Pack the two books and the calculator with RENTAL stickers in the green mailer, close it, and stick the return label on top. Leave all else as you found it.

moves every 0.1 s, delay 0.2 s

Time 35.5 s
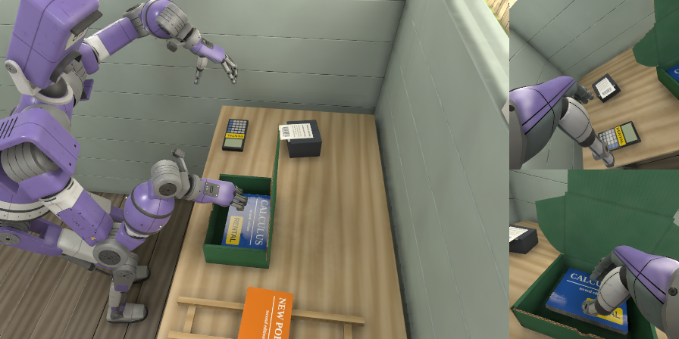C548 R479712416516589542598491483038t515522625i521570626m504580626r487577622e400729388 L468681507501600500400501498096t515512623i521394624m504394625r487393622e400657564

R497494498516500499500t500503500m500494500r500495500e490503493 L510546510500503500500
R498493497516500500500m500494500r500496500e491503496 L510547509500503499500
R498494497516500500500t500505499i500497499m500499499r500497500e491503502 L510546509500504499500
R497495498516500499500t500501500i499500500m500498500e489504500 L510545510500504499500
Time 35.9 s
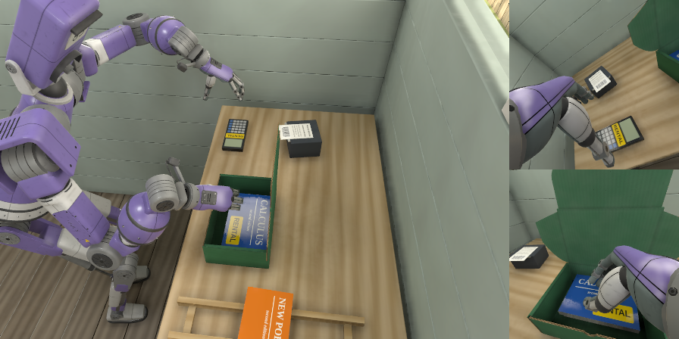C548 R478709416516577562598494482026t515526625i521566626m504569626r488568622e397730386 L472701511501600500400501503096t515512623i521394624m504394625r487393622e396665566

R497495498515500499500i500501500m500499500e488503494 L510545509500503499500
R498495498514500500500e491502497 L510543508500503500500
R498495498514500500500 L509539508500504500500
R498496499512499499500e493503503 L507534507
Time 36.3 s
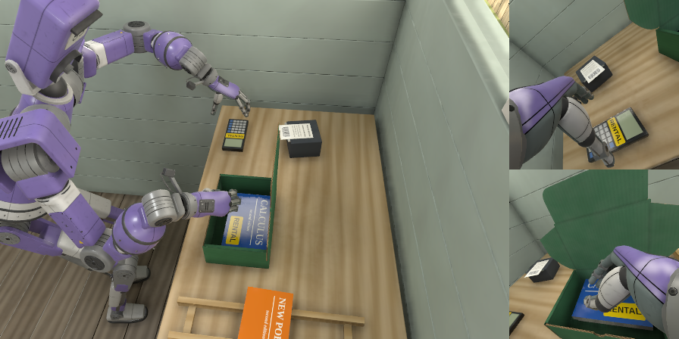C548 R477706415516561577598498481024t515528625i521566625m504567625r488567622e392732386 L477719514502600500400502509096t515512623i521394624m504394625r487393622e394672566

R499497499509500499500e494502498 L505524505500502499500
L503514502
hold
hold
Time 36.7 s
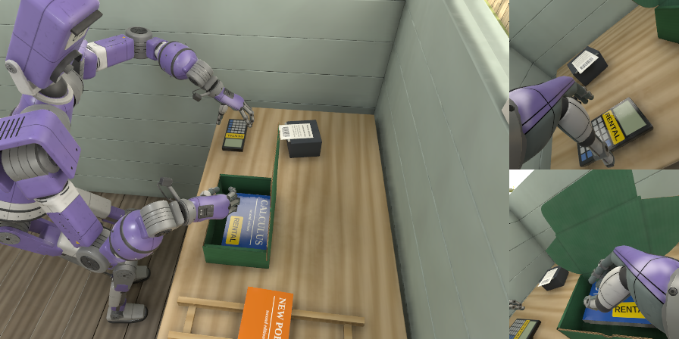C548 R476705415517550585598500481024t515527625i521566625m504567625r488567622e390733386 L479730517502600500401502512096t515512623i521394624m504394625r487393622e394676565

hold
L500510500
L500520500
L500522500
L500518500
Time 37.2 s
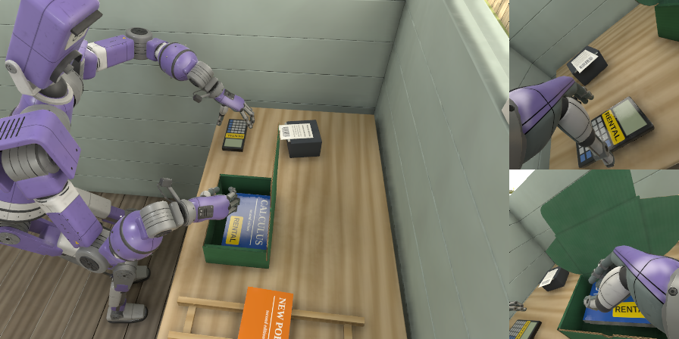C548 R476704415517550585598500481024t515527625i521566625m504567625r488567622e390733386 L479733517502600500401502512096t515512623i521394624m504394625r487393622e394678565

L500514499
L500512500
L500512500
L500510500
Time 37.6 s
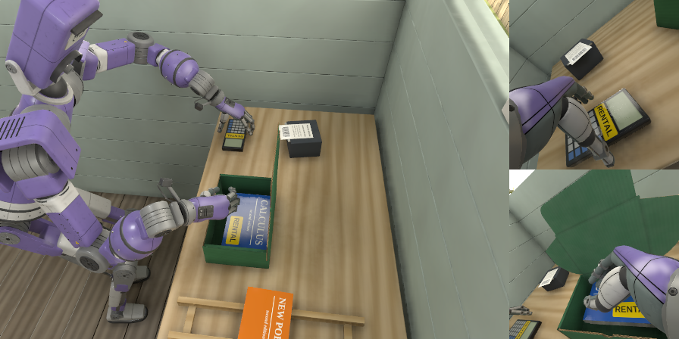C548 R476704415517550585598500481024t515527625i521566625m504567625r488567622e390733386 L479741517502600500401502512096t515512623i521394624m504394625r487393622e394681564

L500507500
hold
hold
hold
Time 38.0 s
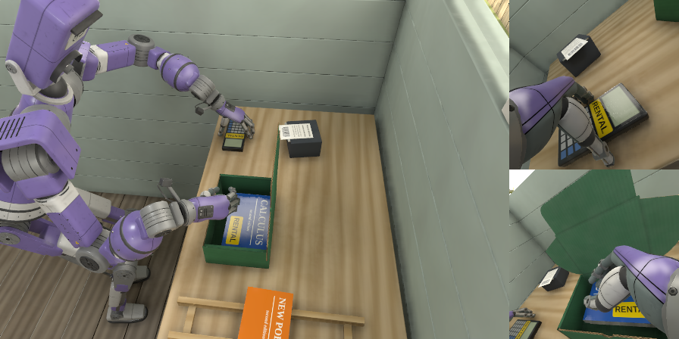C548 R476704415517550585598500481024t515527625i521566625m504567625r488567622e390733386 L479744517502600500401502512096t515512623i521394624m504394625r487393622e394683563

Lt500495501i500505501m500506500r500506500
Lt500489501i500511501m500511500r500511500
Lt500489501i500512501m500512500r500512500
Lt500487500i500512500m500512500r500512500
Lt500492501i500502500m500502500r500506500
Lt500485501i500506500m500503500r500505500
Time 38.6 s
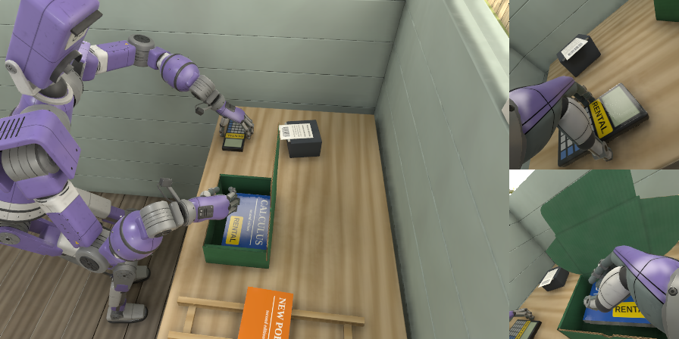C548 R476704415517550585598500481024t515527625i521566625m504567625r488567622e390733386 L479744517502600500401502512083t515503624i521406626m504405625r488405622e394682563

Lt501475500i500512501m500505500
Lt502465497i499517500m500509499r500505500
L500498500
L500490500t502465496i500518499m500509499r500506500
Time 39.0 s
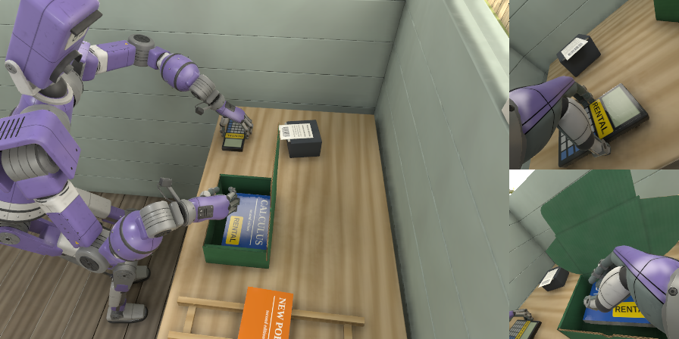C548 R476704415517550585598500481024t515527625i521566625m504567625r488567622e390733386 L479744517502600500401502512073t515498625i521410626m504409625r487409622e394682563

L501481499500499499500t501466496i500519499
R499499500 L501475496500498499500e503488502
L502468489500497500500t500467496
R500500500 L504459482500495500500
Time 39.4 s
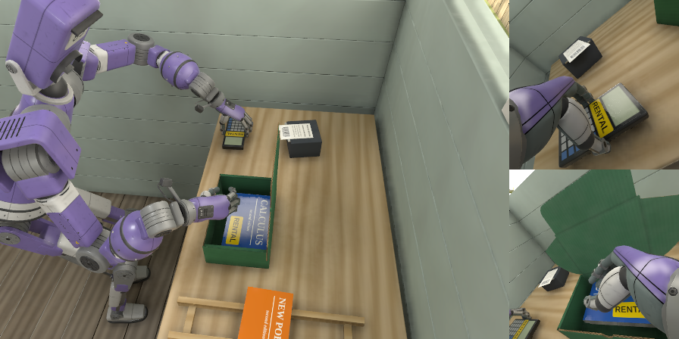C548 R476704415517550585598500481024t515527625i521566625m504567625r488567622e390733386 L479738516502600500401502511072t516497625i521410626m504409625r487410622e394680564

L506457471500493500500
L508463461500491500500
L509471454500491500500
L510475450500491500500e539494466
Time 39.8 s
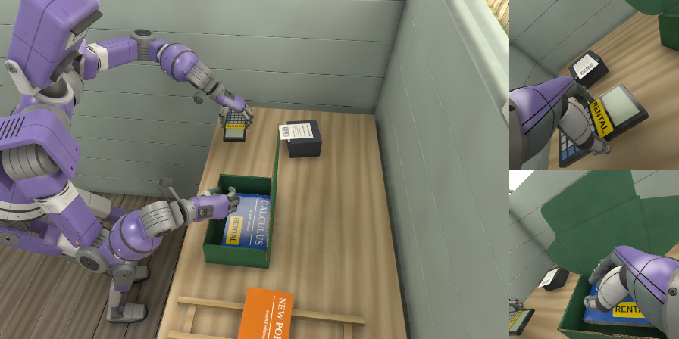C548 R476704415517550585598500481024t515527625i521566625m504567625r488567622e390733386 L481723507503600500400503503072t516497625i521410626m504409625r487410622e403676559

L508481456501492500500e534493467
L506484464500494500500e527494471
L504491477500496500500e516497481
L502495490
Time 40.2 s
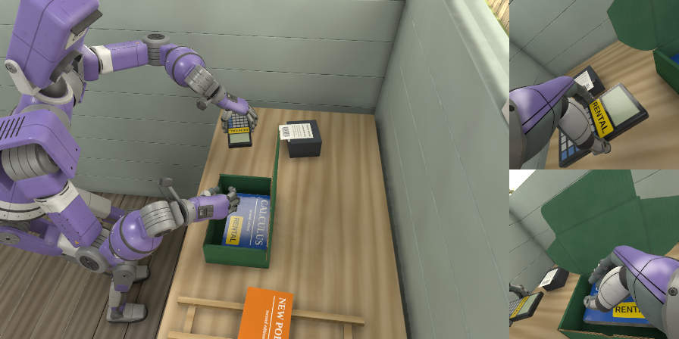C548 R476704415517550585598500481024t515527625i521566625m504567625r488567622e390733386 L485714488502600501401502490072t516497625i521410626m504409625r487410622e417674546

L500499498
Lt499467496r501506500
hold
B498498495
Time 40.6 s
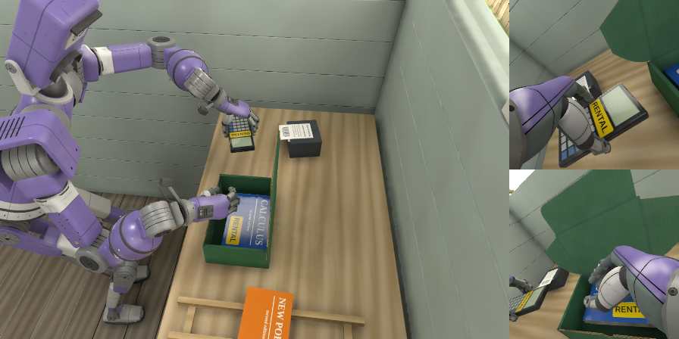C548 R476704415517550585598500481024t515527625i521566625m504567625r488567622e390732386 L485712484502600501401503488072t516497625i521410626m504409625r487410622e419674544

B493492482
B486484463
B480477448
B477473440
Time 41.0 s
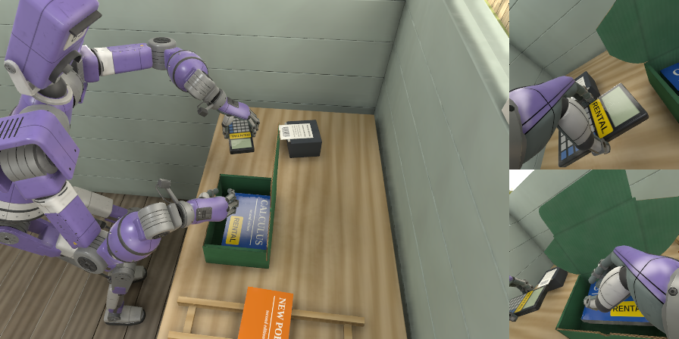C548 R474704409519551584597500478024t515527625i521566625m504567625r488567622e384732380 L485712478502600501400502491072t515497624i521410626m504409625r488410621e421674537

B477474441
B481478449
B486485463
B494493482
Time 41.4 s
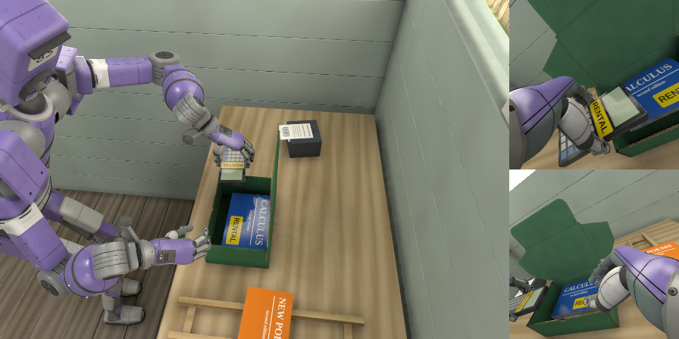C548 R455704372535550579592500460024t515527625i521566625m504567625r488567622e364732363 L479712437503600501401503510072t515497624i521410626m504409625r488410621e427674511

hold
hold
hold
hold
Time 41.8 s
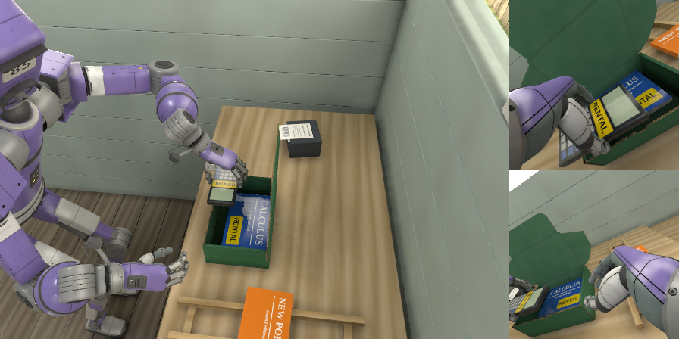C548 R451704367537550578590500457024t515527625i521566625m504567625r488567622e360732360 L477712431503600501401503513072t515497624i521410626m504409625r488410621e427674506

hold
hold
hold
R513497496 L504501494
